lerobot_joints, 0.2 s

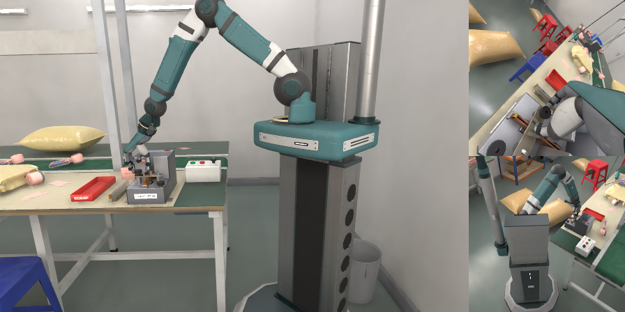R joints 54 41 109 3 -11, 381 -431 120, -18 7 -98, 69 -70 -18, 21, tips 15 25 124, 13 79 126, 6 44 74. Torso joints 667. Base. Camera 786 544 419, -64 -73 -25, -75 67 -2
{"j1.pos": 54.2, "j2.pos": 40.6, "j3.pos": 109.0, "j4.pos": 3.1, "j5.pos": -10.6, "grip.pos": 22, "thumb_x.pos": 14.8, "thumb_y.pos": 25.4, "thumb_z.pos": 124.3, "index_x.pos": 13.1, "index_y.pos": 79.4, "index_z.pos": 125.7, "middle_x.pos": 6.4, "middle_y.pos": 43.9, "middle_z.pos": 73.9, "t1.pos": 667.2, "forward.pos": 0.0, "left.pos": 0.0, "turn_left.pos": 0.0}

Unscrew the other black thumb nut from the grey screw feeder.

{"j1.pos": 52.6, "j2.pos": 42.8, "j3.pos": 105.9, "j4.pos": 3.5, "j5.pos": -10.9, "grip.pos": 16, "thumb_x.pos": 14.8, "thumb_y.pos": 25.5, "thumb_z.pos": 124.4, "index_x.pos": 16.1, "index_y.pos": 64.4, "index_z.pos": 124.7, "middle_x.pos": 6.4, "middle_y.pos": 43.8, "middle_z.pos": 74.0, "t1.pos": 667.0, "forward.pos": 0.3, "left.pos": 0.0, "turn_left.pos": 0.1}
